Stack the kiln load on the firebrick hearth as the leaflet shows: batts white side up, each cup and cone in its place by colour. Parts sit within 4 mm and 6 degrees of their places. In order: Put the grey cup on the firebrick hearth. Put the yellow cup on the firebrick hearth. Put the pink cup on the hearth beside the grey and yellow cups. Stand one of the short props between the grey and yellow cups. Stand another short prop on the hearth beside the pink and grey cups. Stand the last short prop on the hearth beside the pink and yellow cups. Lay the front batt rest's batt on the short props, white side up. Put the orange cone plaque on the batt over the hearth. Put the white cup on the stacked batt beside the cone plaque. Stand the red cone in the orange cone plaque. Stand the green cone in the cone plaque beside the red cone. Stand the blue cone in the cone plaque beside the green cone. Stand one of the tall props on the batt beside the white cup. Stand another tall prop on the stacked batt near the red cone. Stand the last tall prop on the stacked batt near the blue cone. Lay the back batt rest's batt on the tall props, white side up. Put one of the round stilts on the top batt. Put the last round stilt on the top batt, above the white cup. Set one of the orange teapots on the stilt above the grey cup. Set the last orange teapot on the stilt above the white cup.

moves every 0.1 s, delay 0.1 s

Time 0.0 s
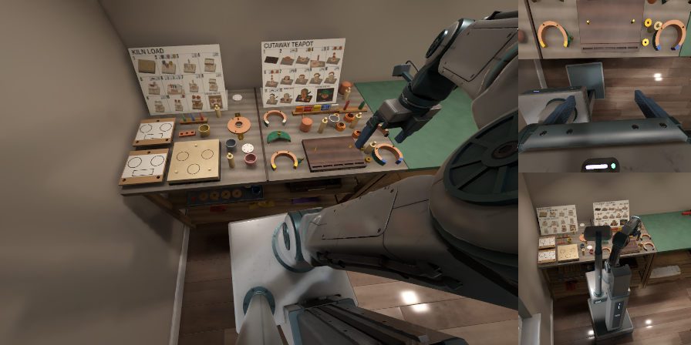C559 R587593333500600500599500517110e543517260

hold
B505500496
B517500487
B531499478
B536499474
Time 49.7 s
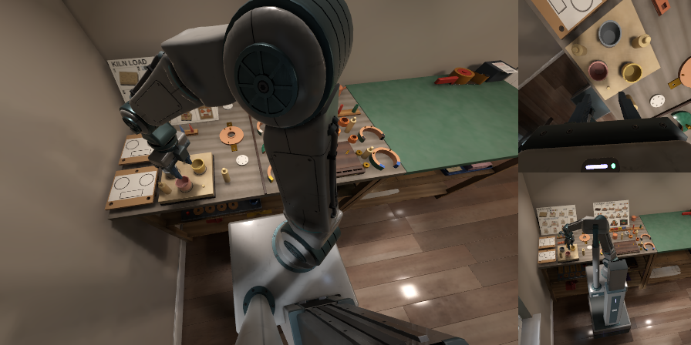C559 R442622331500600501533499595050e510521298

R563504514
R563504514
R563504515
R564504515
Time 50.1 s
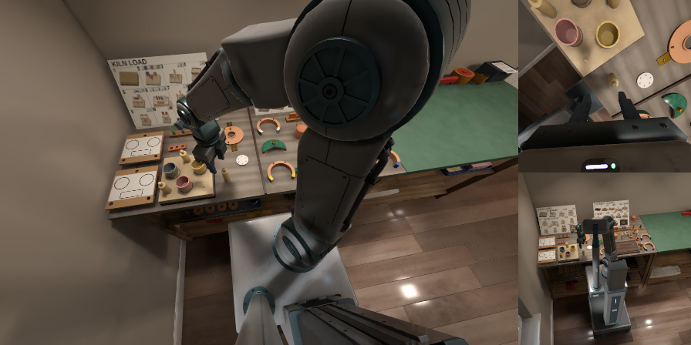C559 R472624338500600501533499595050e524517290

R563504514
R563505514
R563505515
R563504515
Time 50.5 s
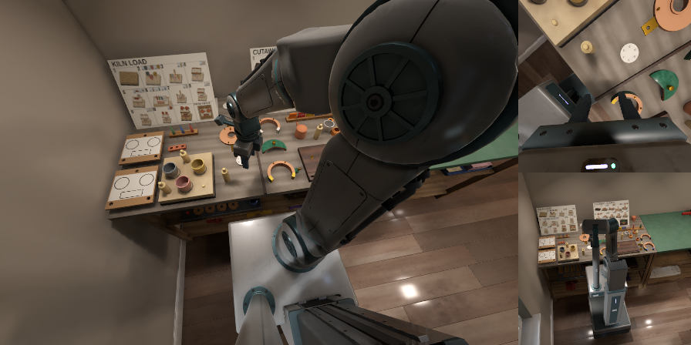C559 R499626343500600500533500595050e531516283

R564504515
R564504515
R564505515
R564505515
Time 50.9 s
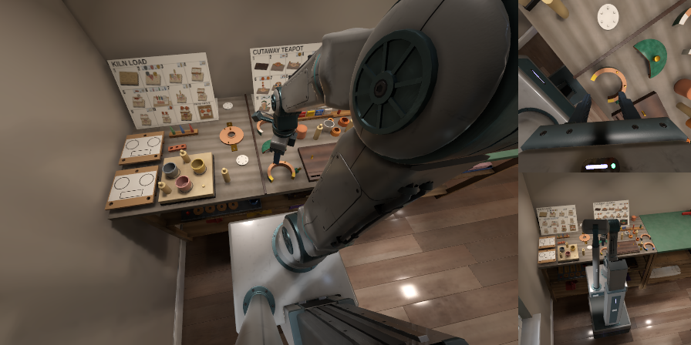C559 R525628349500600500532500595050e535516281

R564505515
R564505515
R564505515
R564505516
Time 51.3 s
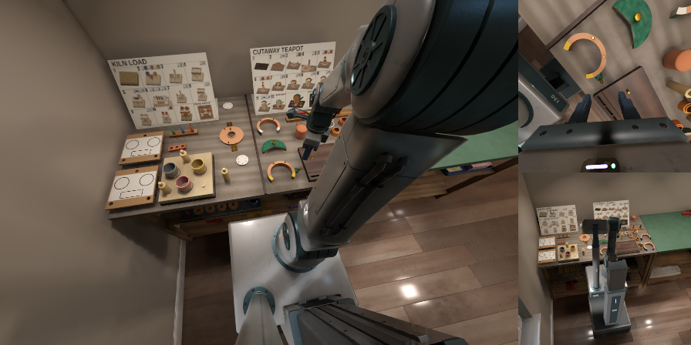C559 R552630355499600500533500595050e536516288

R564505516
R565505515
R565505515e513512538
R564505515
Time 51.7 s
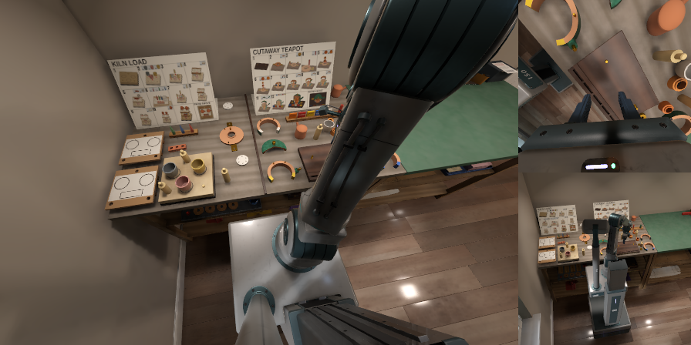C559 R575632360499600500533500595050e541519302

R563506515
R564506515
R564506515
R561507514
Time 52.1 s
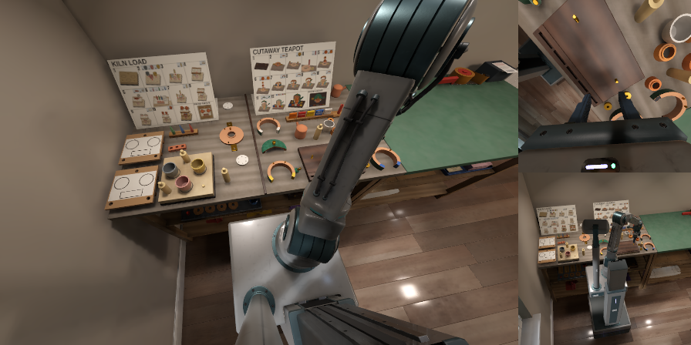C559 R602634366499600500533500595050e550526318

R551510511
R538514509
R522513506
R508510503
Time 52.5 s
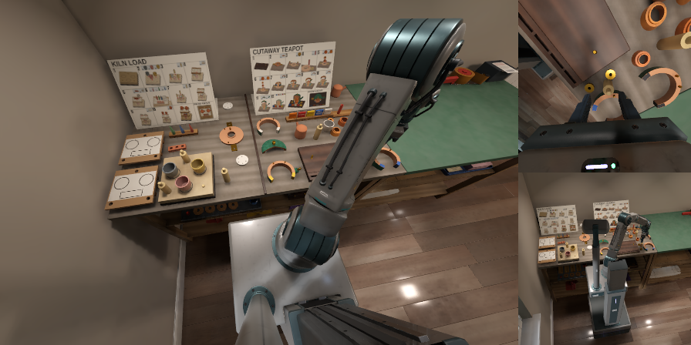C559 R625639372500600500533500594050e563535328

R501505500
R500502500
hold
hold
hold
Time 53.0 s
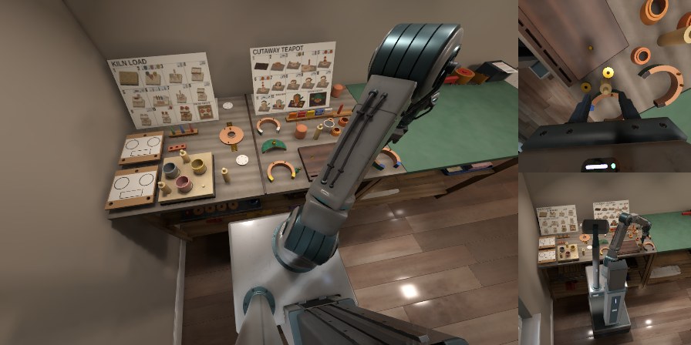C559 R626641372500600500533500595050e565537329

R499513502
R498526504e503511513
R498532503
R499529501
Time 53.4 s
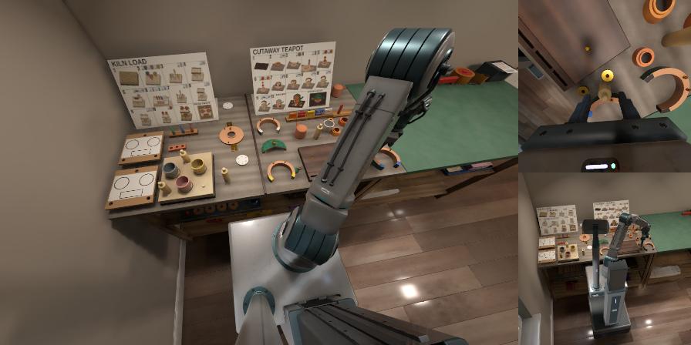C559 R626648373500600500533500595050e566539332

R500520499
R501512499
R499505500
hold
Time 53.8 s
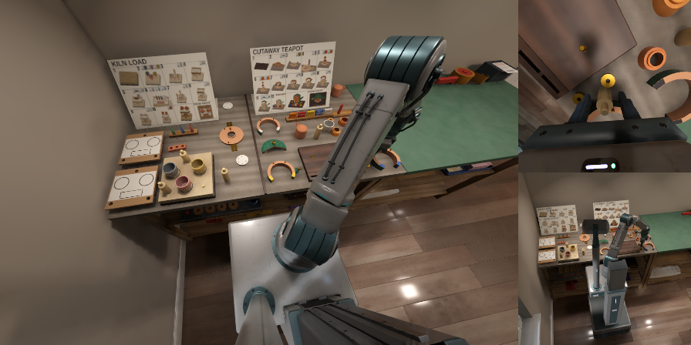C559 R626655373500600500533500595050e569543335

hold
R500499500500501500466
hold
R500500500
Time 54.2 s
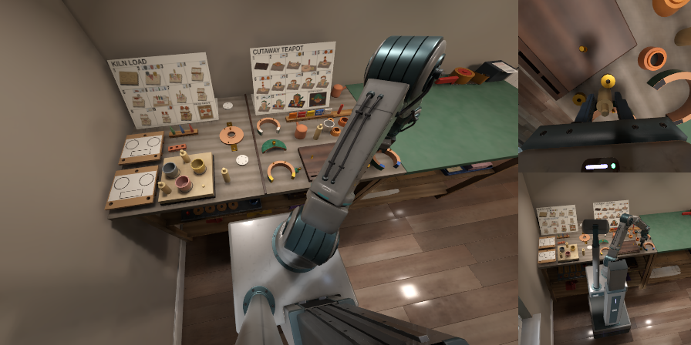C559 R626655373500600500533500594025e569543335

hold
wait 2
R500488500
R498476500
R487466497
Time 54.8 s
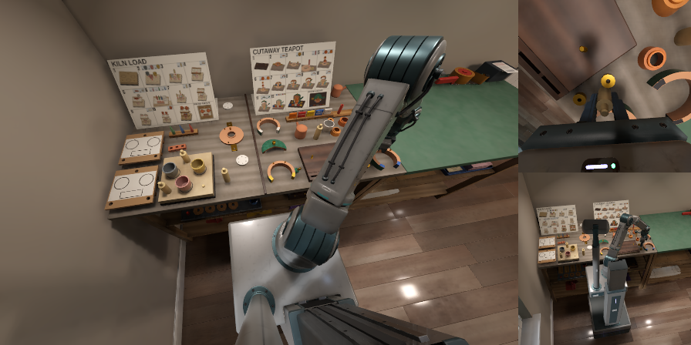C559 R626654373500600500533500594025e568543335

R473464494
R457468489
R446476487
R441484486499499500500
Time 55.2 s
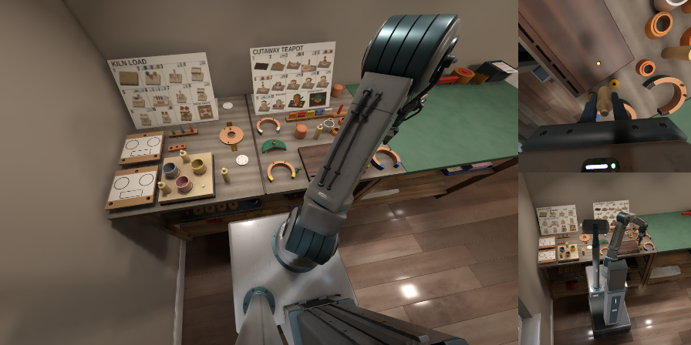C559 R618641371500600501534499594025e558532326

R439489485
R439492485
R439493485
R439493485
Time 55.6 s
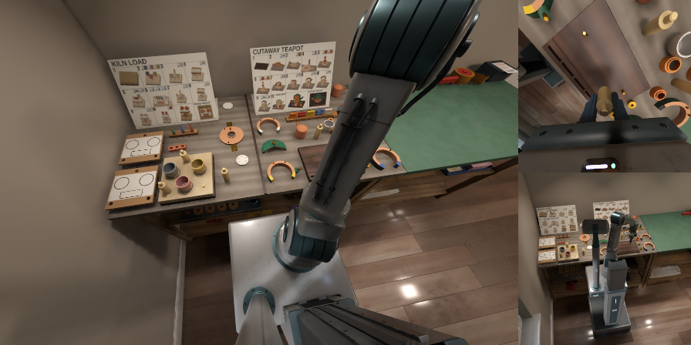C559 R590635364501600500533500595025e545523312

R438494485
R438494485
R438494485
R438494485
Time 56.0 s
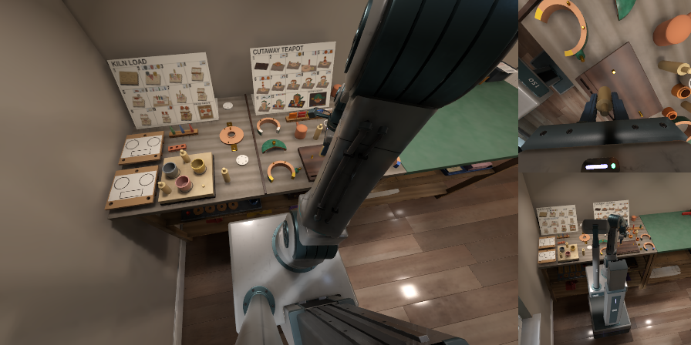C559 R564632358501600500533500595025e538518297

R438494485
R438495486500500501500
R438495486
R438494485
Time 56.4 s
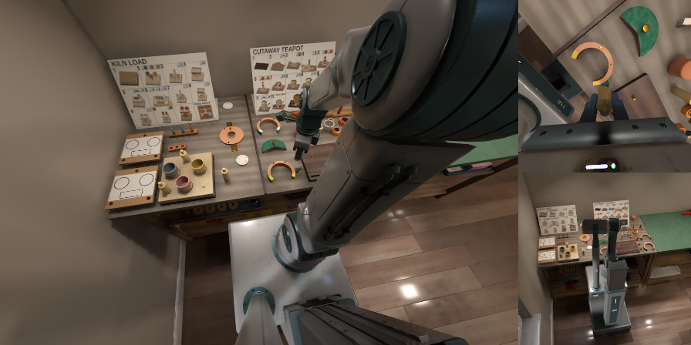C559 R538630352501600500533499595025e536516285

R438494485
R438495485
R437495486
R437494485
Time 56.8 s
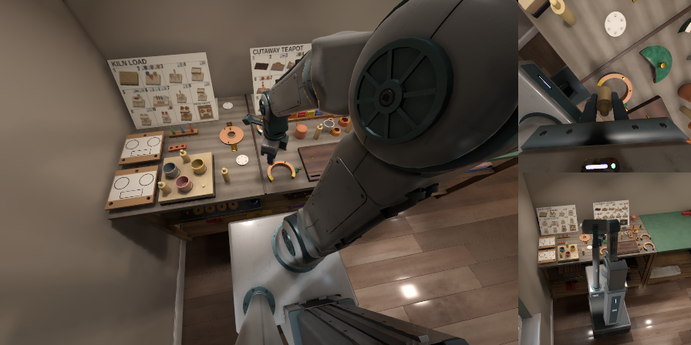C559 R512628345501600500533499595025e534516280

R437494485
R437496485
R437498485
R437502485
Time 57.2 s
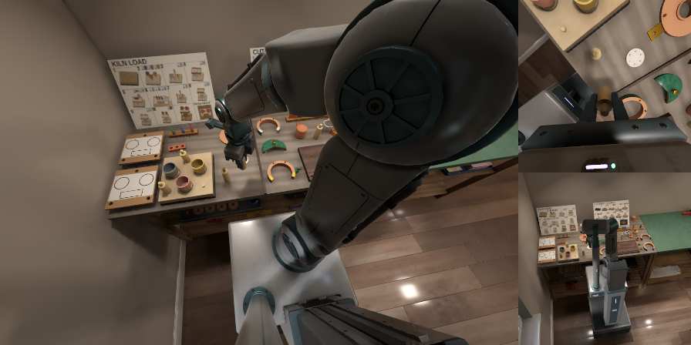C559 R486626339501600501533499595025e530516284

R438507485
R441517486
R447526487
R463532491
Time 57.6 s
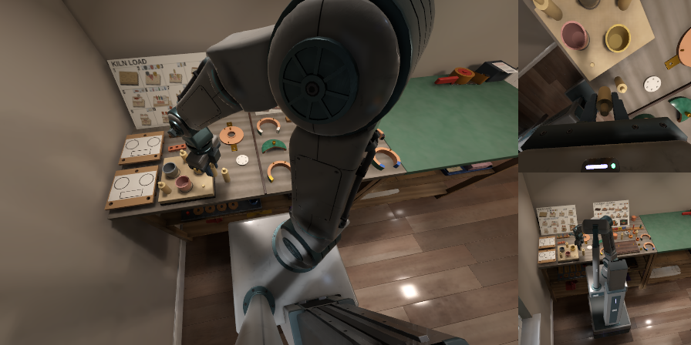C559 R461629333501600501533499595025e519518293

R479533495500499501500e471511518
R491524498e481508511
R497514500e490504506
R500506501
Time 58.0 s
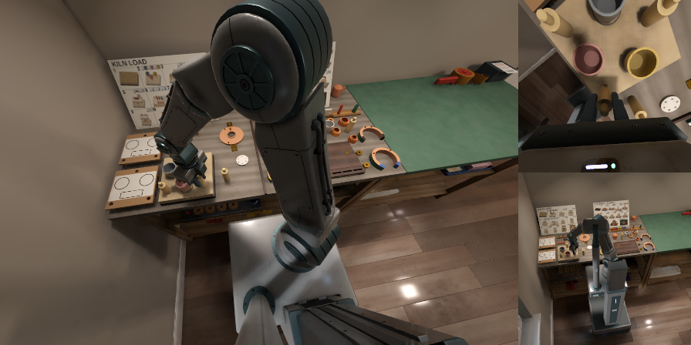C559 R450641330501600501532499595025e507523301

R501502501
hold
R500500500
R500500500
hold
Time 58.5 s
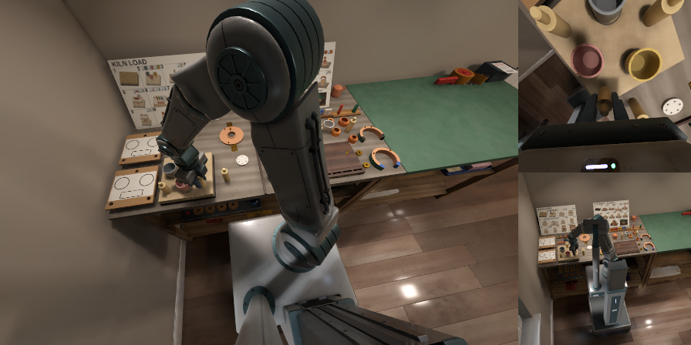C559 R450643330500600501532499595025e506524302

hold
R500500501
R499500502
R499502503
R500504502
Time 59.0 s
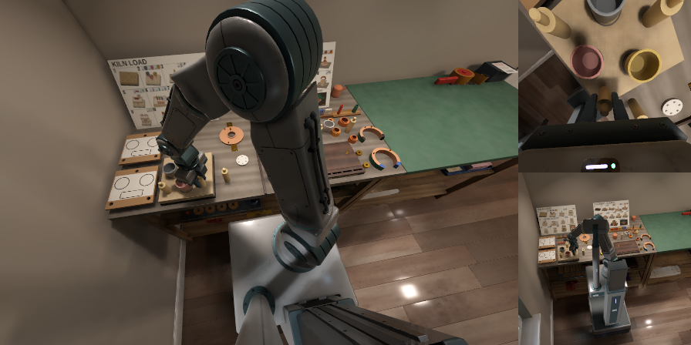C559 R450643331500600501532499595025e505524303

R501506500
R501506499
R500506500
R500505500
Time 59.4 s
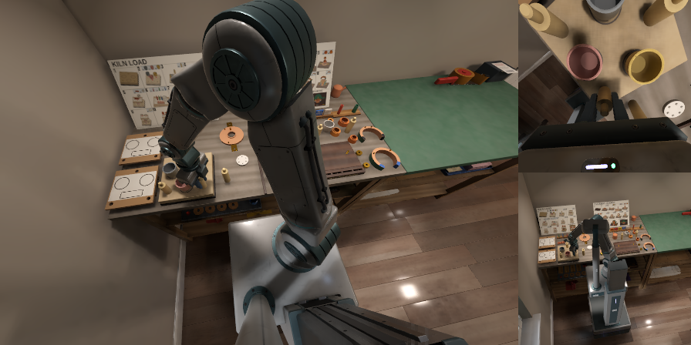C559 R450646331500600501532499595025e504525304

R500504500
hold
R500500500
hold
hold
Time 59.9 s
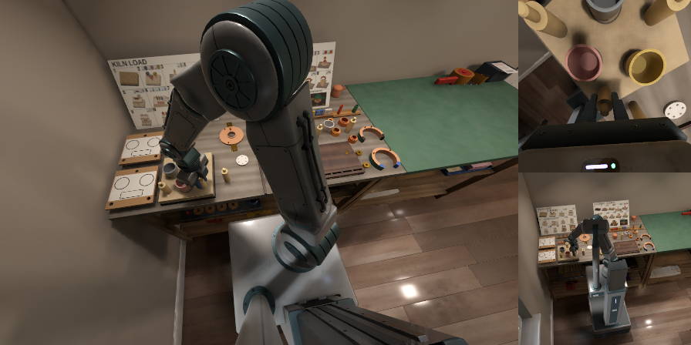C559 R450647331500600501532499595025e504525304

hold
hold
hold
R500500500500500500510
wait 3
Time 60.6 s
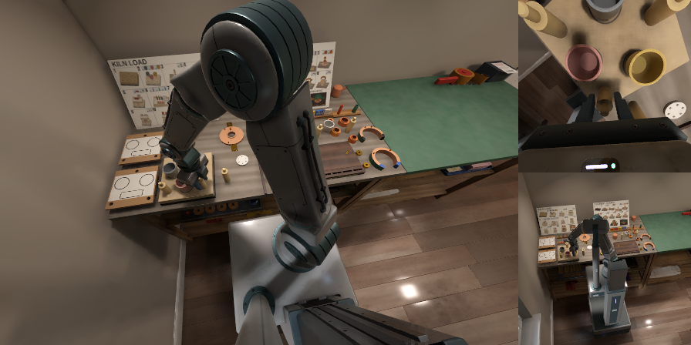C559 R450647331500600501532499595035e504525304

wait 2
R500491500
R500482500
R500475500
R499471500501500500500
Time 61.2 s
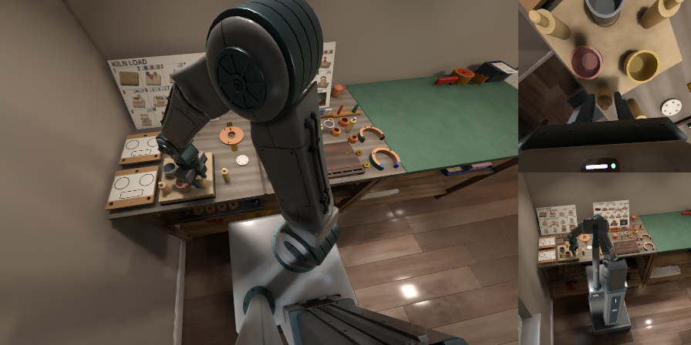C559 R450642331500600501532499595035e505524303

R495461499507498497500
R489456497514496494513
R473473490522494492500
R458497485526493491512
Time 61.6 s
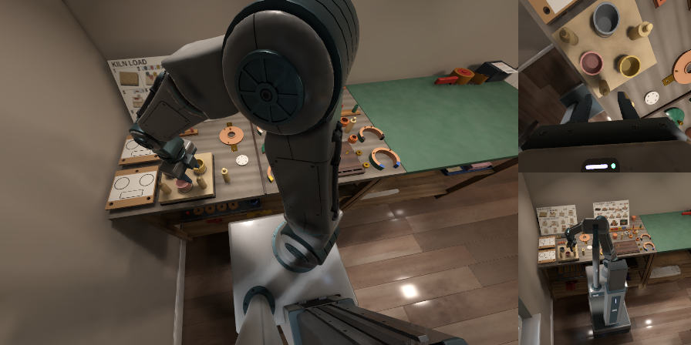C559 R447627330504599511529488595047e511520295

R451514483528492492500
R453518483530492493511
R457518484531492493500
R456518484531492494500
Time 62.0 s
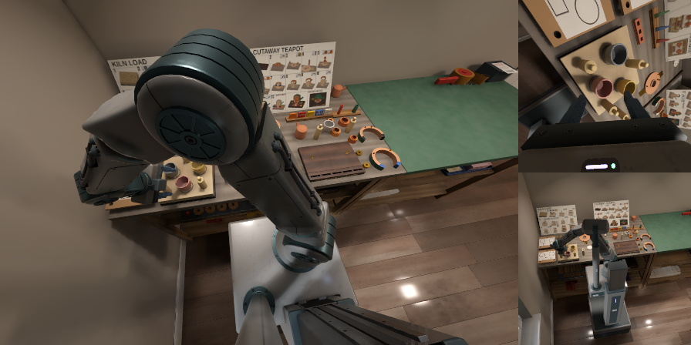C559 R427630323512583555514444582070e492527290

R454518484531492495500
R454517483531491496500
R452519481530491497500
R451520481528492498500
